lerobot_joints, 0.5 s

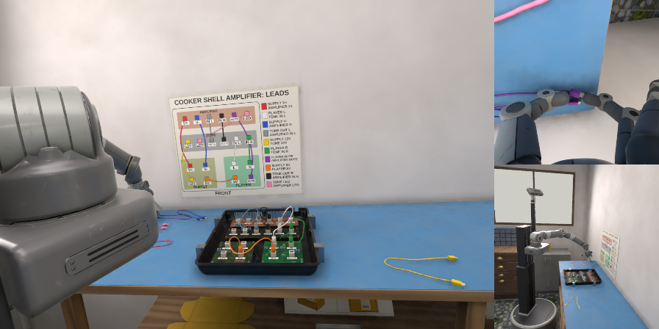R joints -66 85 -46 53 -108 -43 110, 645 576 10, 34 21 -92, -24 96 13, 21, tips 0 -24 158, 30 125 157, 0 21 160, -30 125 157. Torso joints 885. Base. Camera -128 -424 437, 85 50 -19, 49 -87 -8
{"j1.pos": -65.8, "j2.pos": 84.8, "j3.pos": -46.0, "j4.pos": 52.8, "j5.pos": -108.2, "j6.pos": -43.2, "j7.pos": 109.5, "grip.pos": 14, "thumb_x.pos": 0.0, "thumb_y.pos": -24.2, "thumb_z.pos": 157.6, "index_x.pos": 30.3, "index_y.pos": 124.6, "index_z.pos": 156.9, "middle_x.pos": 0.0, "middle_y.pos": 20.5, "middle_z.pos": 160.3, "ring_x.pos": -30.3, "ring_y.pos": 124.7, "ring_z.pos": 157.0, "t1.pos": 885.2, "forward.pos": 0.0, "left.pos": 0.0, "turn_left.pos": 0.0}

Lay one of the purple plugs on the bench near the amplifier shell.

{"j1.pos": -65.7, "j2.pos": 85.0, "j3.pos": -45.9, "j4.pos": 52.5, "j5.pos": -108.1, "j6.pos": -43.1, "j7.pos": 109.6, "grip.pos": 2, "thumb_x.pos": 0.0, "thumb_y.pos": -19.6, "thumb_z.pos": 155.4, "index_x.pos": 30.3, "index_y.pos": 113.3, "index_z.pos": 166.0, "middle_x.pos": 0.0, "middle_y.pos": 10.2, "middle_z.pos": 155.1, "ring_x.pos": -30.3, "ring_y.pos": 114.0, "ring_z.pos": 166.0, "t1.pos": 885.0, "forward.pos": 0.0, "left.pos": 0.0, "turn_left.pos": 0.0}
